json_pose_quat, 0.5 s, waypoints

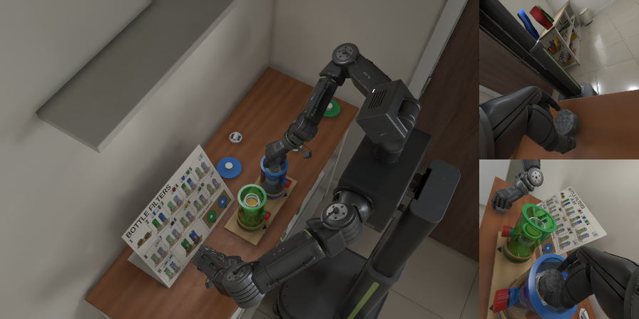R 394 -25 194, 0 0 -100, 71 70 0, 24, tips 13 14 105, 13 63 105, 5 38 53, -8 35 48, -18 34 44. L 321 352 26, 0 0 -100, 80 60 0, 34, tips 12 -7 105, 13 -71 105, 5 -37 62, -8 -34 56, -18 -33 50. Base. Camera 21 826 1704, 28 -45 -85, -85 -53 0
{"right": {"position": [0.394, -0.025, 0.194], "rotation": [0.002, 0.384, 0.923, 0.000], "gripper": 0.024, "thumb": [0.013, 0.014, 0.105], "index": [0.013, 0.063, 0.105], "middle": [0.005, 0.038, 0.053], "ring": [-0.008, 0.035, 0.048], "little": [-0.018, 0.034, 0.044]}, "left": {"position": [0.321, 0.352, 0.026], "rotation": [0.001, 0.445, 0.896, -0.002], "gripper": 0.034, "thumb": [0.012, -0.007, 0.105], "index": [0.013, -0.071, 0.105], "middle": [0.005, -0.037, 0.062], "ring": [-0.008, -0.034, 0.056], "little": [-0.018, -0.033, 0.050]}, "base": [0.000, 0.000, 0.000]}

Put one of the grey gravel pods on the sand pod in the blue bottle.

{"right": {"position": [0.393, -0.025, 0.190], "gripper": 0.009, "thumb": [0.013, 0.017, 0.105], "index": [0.013, 0.060, 0.105], "middle": [0.005, 0.037, 0.054], "ring": [-0.008, 0.036, 0.048], "little": [-0.017, 0.034, 0.044]}, "left": {"position": [0.321, 0.352, 0.021], "rotation": [0.002, 0.445, 0.896, 0.000], "gripper": 0.028, "thumb": [0.012, -0.012, 0.105], "index": [0.013, -0.066, 0.105]}}
